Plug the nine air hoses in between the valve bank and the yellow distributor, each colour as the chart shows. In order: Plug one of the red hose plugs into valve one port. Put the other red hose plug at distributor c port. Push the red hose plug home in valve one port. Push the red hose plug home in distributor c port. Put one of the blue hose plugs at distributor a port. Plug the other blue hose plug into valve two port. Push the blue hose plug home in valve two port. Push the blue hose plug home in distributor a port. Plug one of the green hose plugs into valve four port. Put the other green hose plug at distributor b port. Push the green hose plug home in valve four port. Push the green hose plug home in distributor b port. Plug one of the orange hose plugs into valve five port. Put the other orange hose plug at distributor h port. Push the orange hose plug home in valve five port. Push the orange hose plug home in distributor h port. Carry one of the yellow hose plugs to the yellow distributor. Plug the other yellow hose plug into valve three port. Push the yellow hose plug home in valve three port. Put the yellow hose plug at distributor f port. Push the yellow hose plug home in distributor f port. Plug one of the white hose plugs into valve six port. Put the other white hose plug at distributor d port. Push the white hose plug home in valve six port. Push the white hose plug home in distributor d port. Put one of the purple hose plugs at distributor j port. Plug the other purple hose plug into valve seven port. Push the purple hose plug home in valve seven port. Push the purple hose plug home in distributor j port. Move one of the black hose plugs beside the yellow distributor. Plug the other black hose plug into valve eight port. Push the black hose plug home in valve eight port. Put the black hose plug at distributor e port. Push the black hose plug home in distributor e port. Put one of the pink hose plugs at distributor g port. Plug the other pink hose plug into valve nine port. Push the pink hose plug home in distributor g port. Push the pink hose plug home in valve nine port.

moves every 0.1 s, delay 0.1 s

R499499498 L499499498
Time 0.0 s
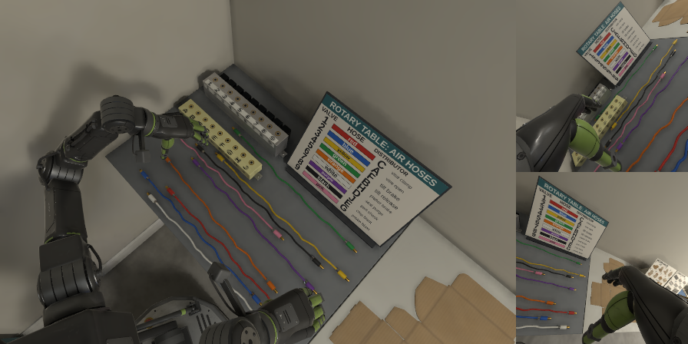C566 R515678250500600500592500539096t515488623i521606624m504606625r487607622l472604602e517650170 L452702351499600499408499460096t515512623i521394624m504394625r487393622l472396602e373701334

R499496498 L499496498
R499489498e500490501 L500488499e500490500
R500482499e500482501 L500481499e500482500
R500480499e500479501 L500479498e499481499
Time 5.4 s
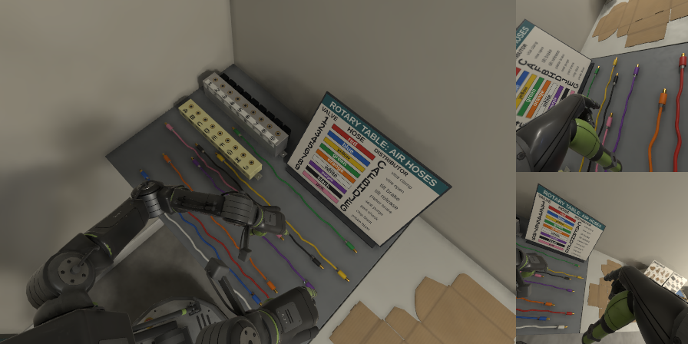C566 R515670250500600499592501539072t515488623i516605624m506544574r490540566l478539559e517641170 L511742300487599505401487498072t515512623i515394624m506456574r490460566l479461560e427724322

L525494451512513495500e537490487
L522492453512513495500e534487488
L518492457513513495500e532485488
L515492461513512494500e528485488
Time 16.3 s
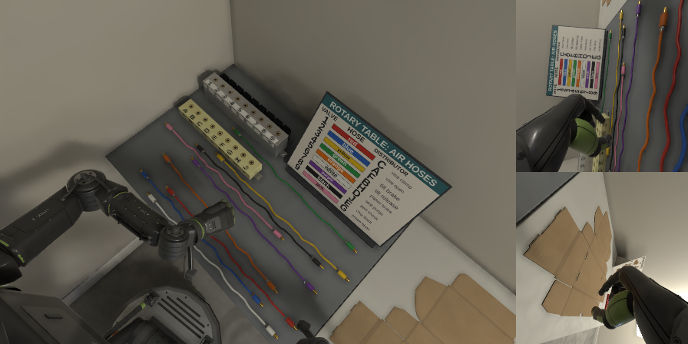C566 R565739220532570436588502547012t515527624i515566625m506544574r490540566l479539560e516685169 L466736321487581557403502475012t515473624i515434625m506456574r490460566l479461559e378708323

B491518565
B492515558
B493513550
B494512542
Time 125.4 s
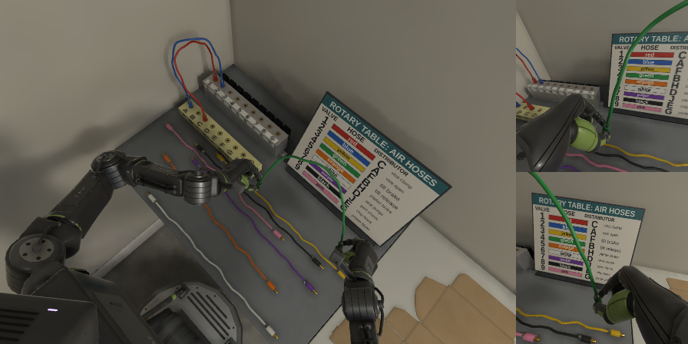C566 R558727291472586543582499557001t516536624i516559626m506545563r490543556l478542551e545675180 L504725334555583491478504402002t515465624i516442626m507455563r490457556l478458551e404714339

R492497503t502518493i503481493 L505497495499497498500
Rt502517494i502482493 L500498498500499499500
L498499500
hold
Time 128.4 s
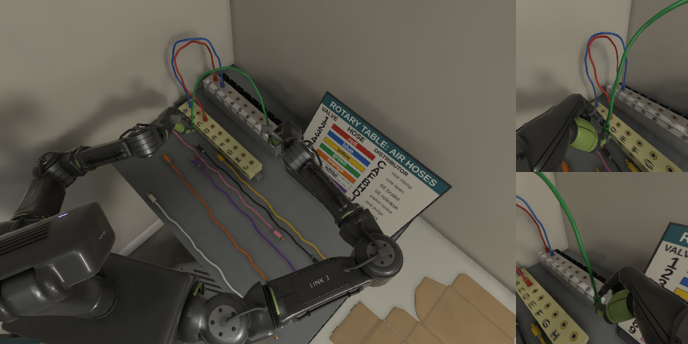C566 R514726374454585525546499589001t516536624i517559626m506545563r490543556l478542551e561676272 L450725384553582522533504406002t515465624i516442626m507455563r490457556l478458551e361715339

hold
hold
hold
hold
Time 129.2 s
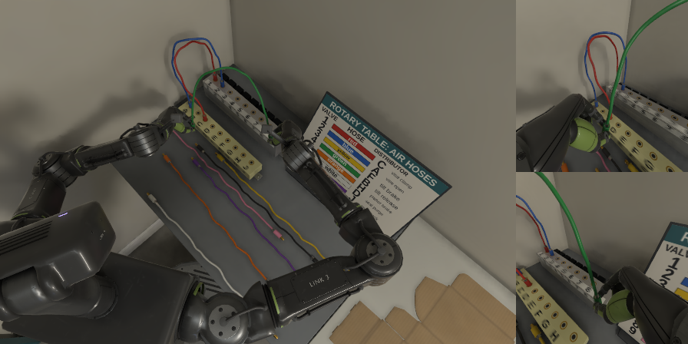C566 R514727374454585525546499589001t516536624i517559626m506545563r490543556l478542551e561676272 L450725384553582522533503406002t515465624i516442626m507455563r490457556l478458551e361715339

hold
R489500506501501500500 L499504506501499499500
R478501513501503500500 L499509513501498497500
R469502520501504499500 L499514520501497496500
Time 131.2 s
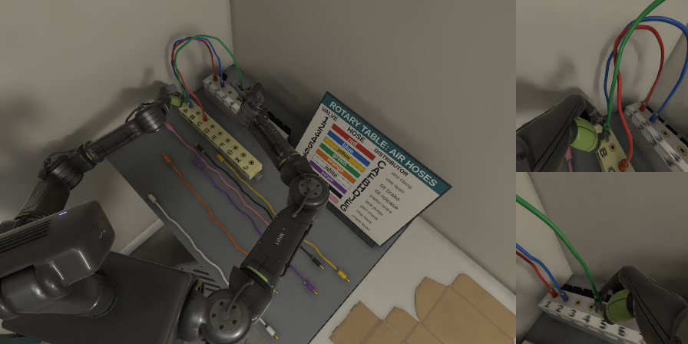C566 R491731418453574547570500571001t516536624i516559626m506546562r490543555l478542550e531686310 L440735416554574539558500419002t515465624i516442626m507455562r490456555l478457550e364718338

hold
Rl500499501
R501498498 L501498498
Re498496503
hold
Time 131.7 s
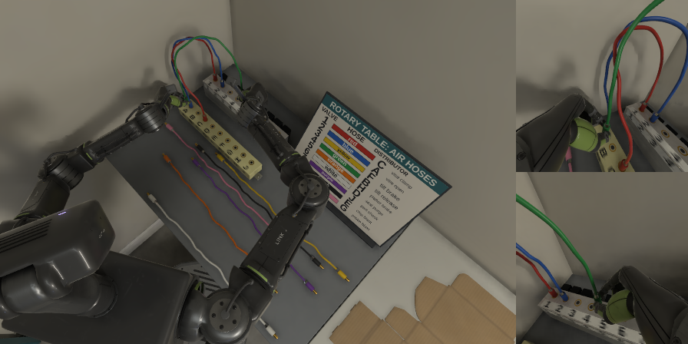C566 R491731418453574547570500571001t516536624i516559626m506546562r490543555l478542550e531686309 L440735416554574539558500419002t515465624i516442626m507455562r490456555l478457550e364718338

hold
hold
hold
hold
R495503502502500500500
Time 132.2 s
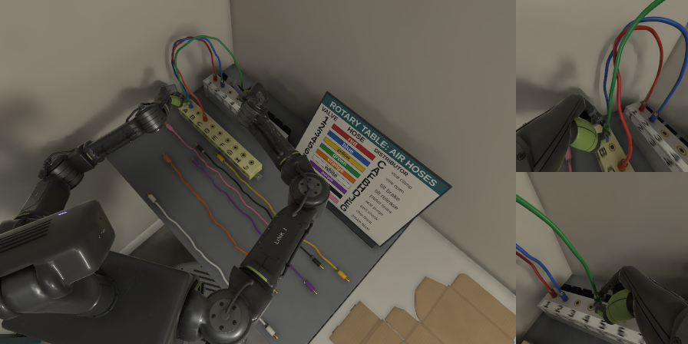C566 R491731418453574547571500571001t516536624i516559626m506546562r490543555l477542551e531685310 L440734416554574539558500419002t515465624i516442626m507455562r490456555l478457550e364718338

R490507506504500500500
R488509507505500500500
R489508507504500500500
R493505504503500500500
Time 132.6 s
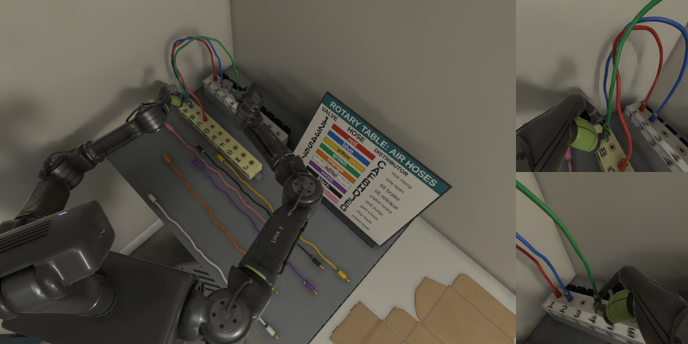C566 R486734422453572551570496571001t516536624i516559626m506546562r490543555l477542551e527690312 L440734416554574539558500419002t515465624i516442626m507455562r490456555l478457550e364718338

R496502501
hold
R500499499
hold
hold
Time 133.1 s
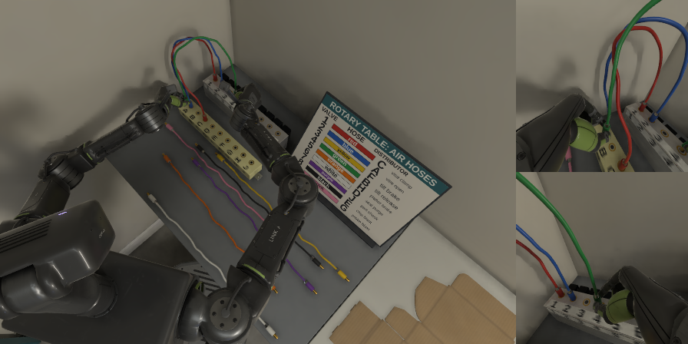C566 R485735423453571552570495571001t516536624i516559626m506546562r490543555l477542551e525691312 L440734416554574539558500419002t515465624i516442626m507455562r490456555l478457550e364718338

hold
Rt500516494i503482493m500499501r500500501l501500500
hold
R501500499
R502502499
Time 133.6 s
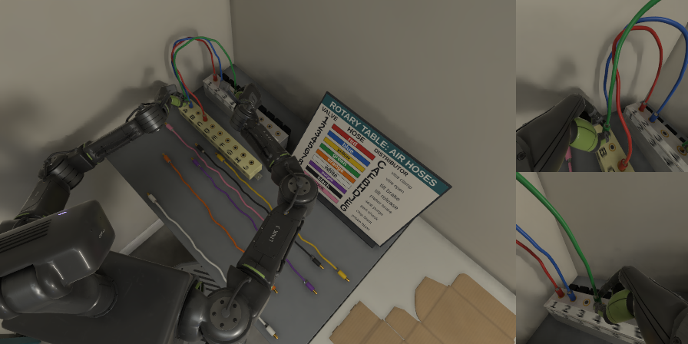C566 R485735423453571552570495571001t516536624i517559626m506545563r490543556l478542551e525691312 L440734416554574539558500419002t515465624i516442626m507455562r490456555l478457550e364718338

R503502500 L500499499
R503502500
R501502500
R501503499
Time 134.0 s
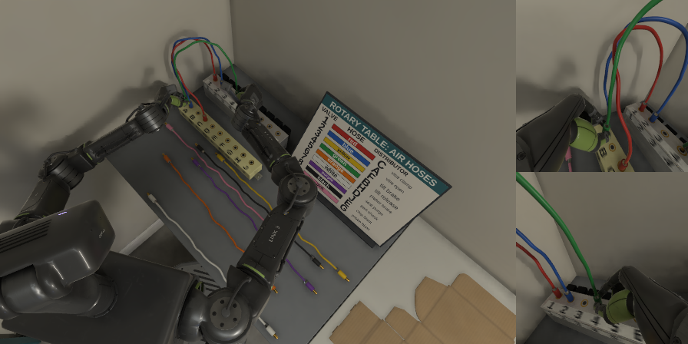C566 R486737423453571552570495571001t515536624i517559626m506545563r490543556l478542551e525692312 L440735416554574539558500419002t515465624i516442626m507455562r490456555l478457550e364718338

hold
R501502499t502520492i502478491
Rt503524490i503474488
Rt503527488i504471486
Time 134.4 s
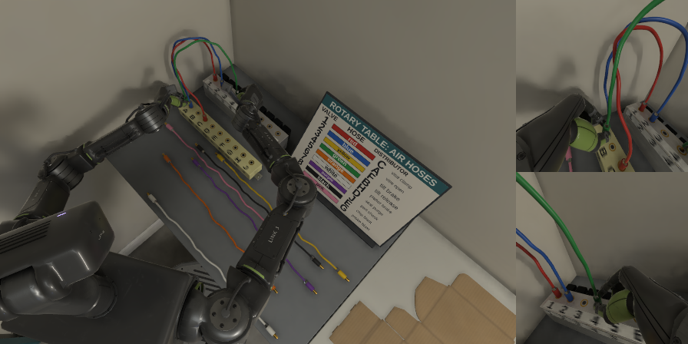C566 R487737423452571553570495571001t516536624i517559626m506545563r490543556l478542551e525692312 L440734416554574539558500419002t515465624i516442626m507455562r490456555l478457550e364718338

Rt504532485i507467483
Rt504534483i507465481
Rt504536481i507464479
hold
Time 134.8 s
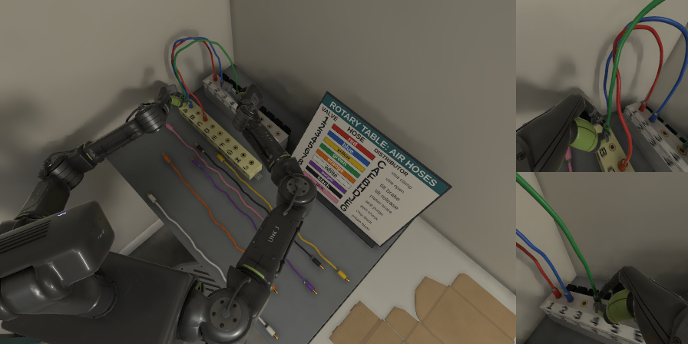C566 R487737424452570553570495571000t516536624i516558625m506545563r490543556l478542551e525692312 L440734416554574539558500419002t515465624i516442626m507455562r490456555l478457550e364718338

hold
R500498498
R500495498
R500493499t504532484i507467482
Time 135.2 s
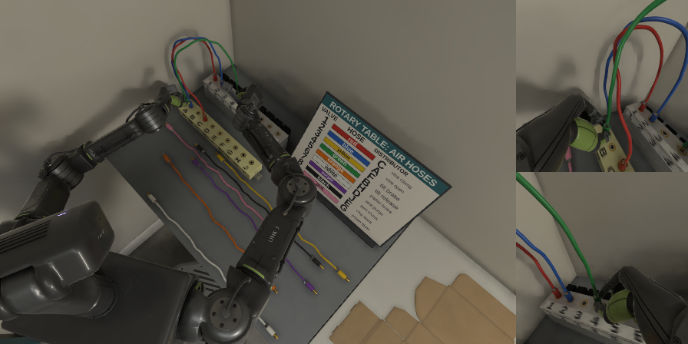C566 R487737424453571552570495571000t516537624i516559625m506545563r490543556l478542551e525692312 L440735416554574539558500419002t515465624i516442626m507455562r490456555l478457550e364718338

R500493499t503525489i505474488m500501499r500500499
Rt502517493i503481492l500501499
Rt502516494i503482493
hold
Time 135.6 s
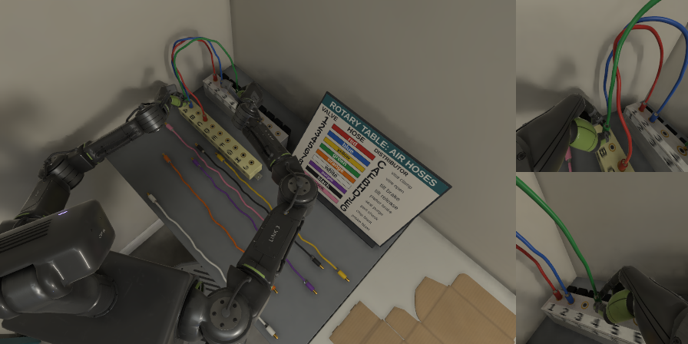C566 R487735424453571552570495571001t515536624i516559625m507546562r490543555l478542550e525691312 L440734416554574539558500419002t515465624i516442626m507455562r490456555l478457550e364718338

Rl500500501
hold
hold
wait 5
R498500497
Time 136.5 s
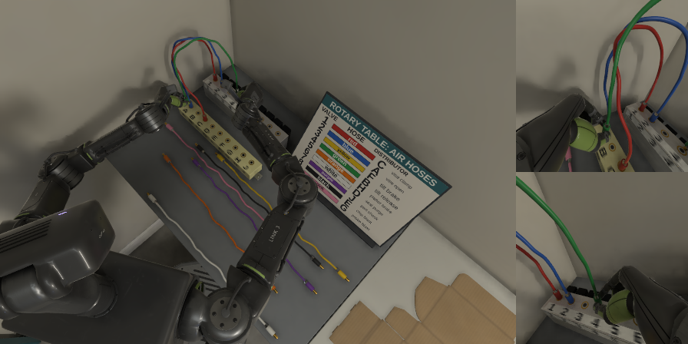C566 R487735424453571552570495571002t515536624i516559625m507546562r490543555l477542551e525691312 L440735416554574539558500419002t515465624i516442626m507455562r490456555l478457550e364718338

R497502497499500501500
R499503498
R501503499
R502503499
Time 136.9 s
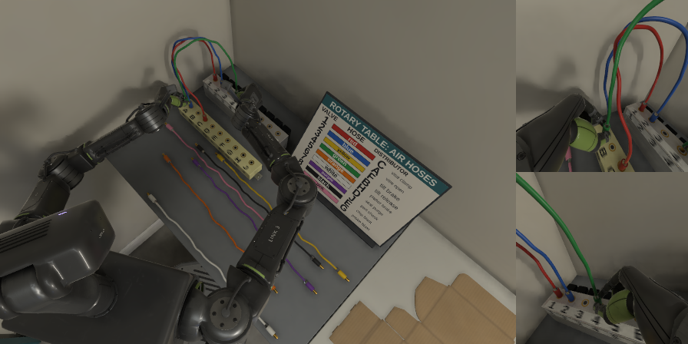C566 R486737423452571552570496571002t515536624i516559625m507546562r490543555l477542551e525692312 L440735416554574539558500419002t515465624i516442626m507455562r490456555l478457550e364718338

R502502500
R501501499
hold
hold
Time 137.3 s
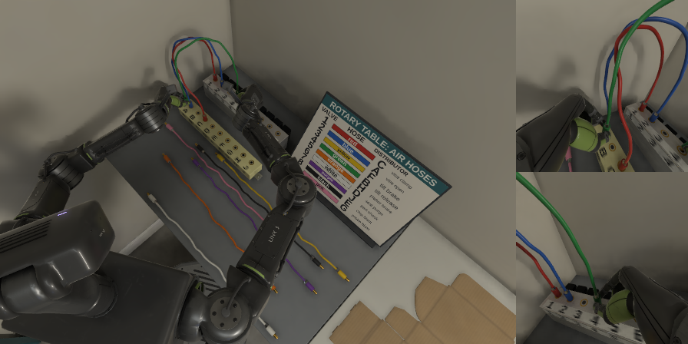C566 R487737424452571552570496571002t516536624i516559625m507546562r490543555l477542551e525692312 L440734416554574539558500419002t515465624i516442626m507455562r490456555l478457550e364718338

Rt500517494m500499501
Rt500519493i504481492
Rt500523491i504477490r500500501
Rt501527489i505474488
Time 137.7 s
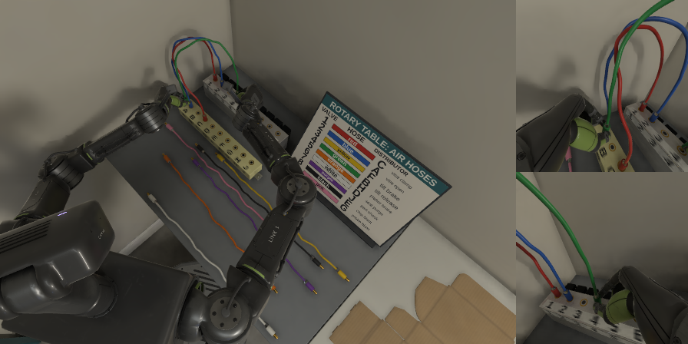C566 R487738423452571552570496571001t516536624i519558626m507545563r490543555l477542551e525692312 L440735416554574539558500419002t515465624i516442626m507455562r490456555l478457550e364718338

R500502498t500523491i501477490
R499505498t502526489i503474488
R499507498t502529486i505470485e496500503
R499508498t503532484i504467482e496500503
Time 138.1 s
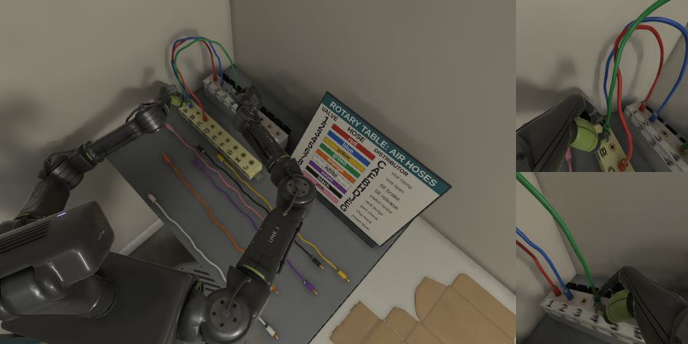C566 R487739423452571552570496571000t516536624i516559625m507545563r490543556l477542551e525692312 L440734416554574539558500419002t515465624i516442626m507455562r490456555l478457550e364718338

Rt504535481i508464479e497503501
R499505498
Ri507464479
Rt503534482
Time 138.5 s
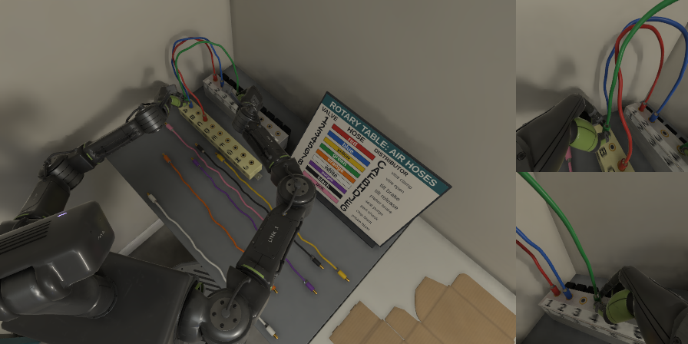C566 R487739423452571552570496571000t516537623i516559625m507545563r490543556l477542551e525693312 L440734416554574539558500419002t515465624i516442626m507455562r490456555l478457550e364718338

hold
hold
R499503498t501523490i504475489
R500501498t500506498i501494498
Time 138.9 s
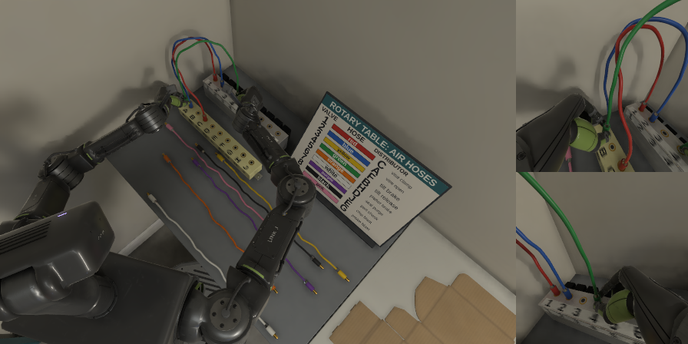C566 R487739423452571552570496571000t516537623i516559625m507545563r490543556l477542551e525693312 L440734416554574539558500419002t515465624i516442626m507455562r490456555l478457550e364718338

R500499499t500498500i500501500
R500496499t500497500i499503500
R500489498t500495500i499505500m500500501r500499501l500499501
R501482498t499494500i499505499m500499505r500498503l501498503
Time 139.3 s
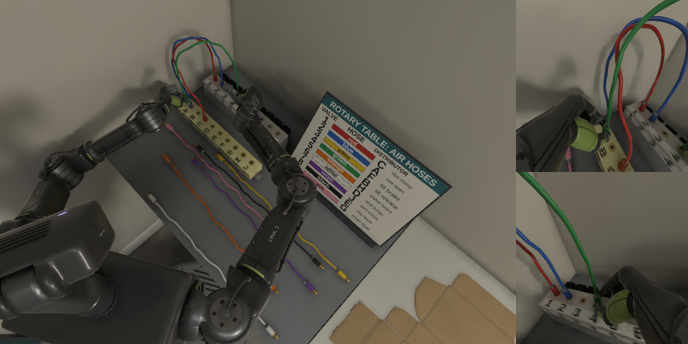C566 R487738423452571551570496571005t516533624i516562626m507545563r490543556l477542551e525691312 L440735416554574539558500419002t515465624i516442626m507455562r490456555l478457550e364718338

R502486498i499502500m500499504r500499503l501498505
Rt499498501m500499507r500498506l501499503
Rm500500504r500499505l501498503
Rm500501504r500500504l501499503
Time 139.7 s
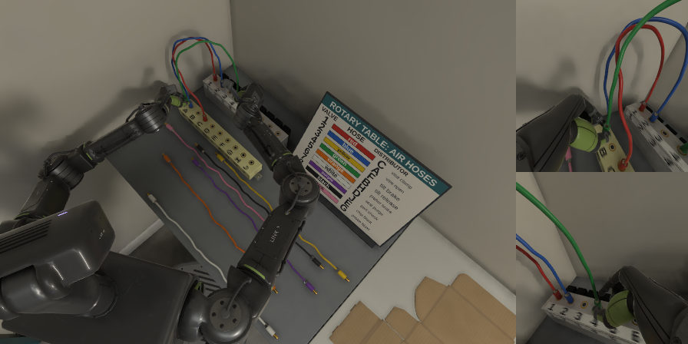C566 R487734423452571552570496571010t515529624i515565626m507543570r490540562l478540556e526690312 L440734416554574539558500419002t515465624i516442626m507455562r490456555l478457550e364718338

Rm500500502r500500502l501499503
Rm500500502r500500502
Rm499500502l500500502
Rm499500502r500500502
Rt500506500i501493500m500500502
R500500500
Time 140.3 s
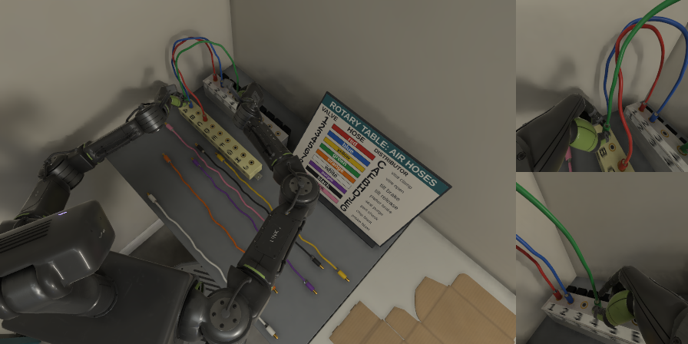C566 R487734423452571552570496571008t515530625i515564626m506543574r490541566l479539560e526690312 L440735416554574539558500419002t515465624i516442626m507455562r490456555l478457550e364718338

R499500501500500499500t500506500i501493500
R499499500t500506500i501493500
R500498499t499500500i501493500
Rt500507497i501491496m500500499r500500499l500500499
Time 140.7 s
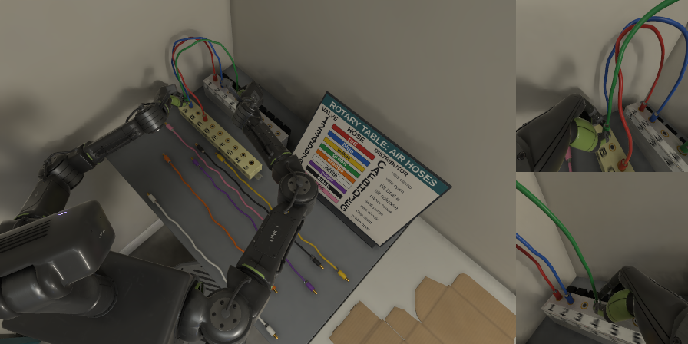C566 R487734424453571552570496571000t516535625i516557627m507544574r490541566l479539560e525690312 L440735416554574539558500419002t515465624i516442626m507455562r490456555l478457550e364718338

Rt500508497i501492496m500500498r500500498l500501498
R500500499t500512497i501491497m500500497r500500497
R500501499m500500497r500500497l501500497
R499504498m500500497r500500497l501500498
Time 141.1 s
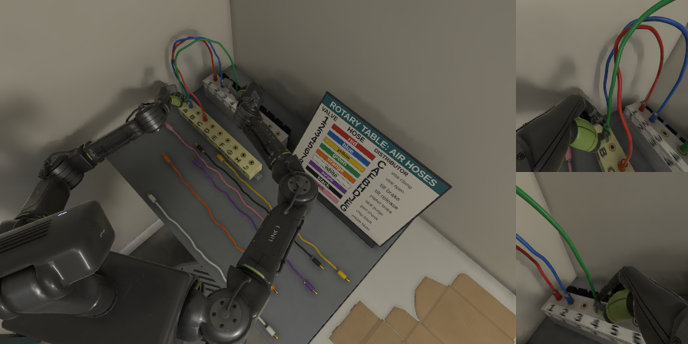C566 R487734424452571552570496571000t516537625i516554626m507544571r490541563l479540558e525690312 L440734416554574539558500419002t515465624i516442626m507455562r490456555l478457550e364718338

R499507498l500500498
R499510498
R499513498
R500516498
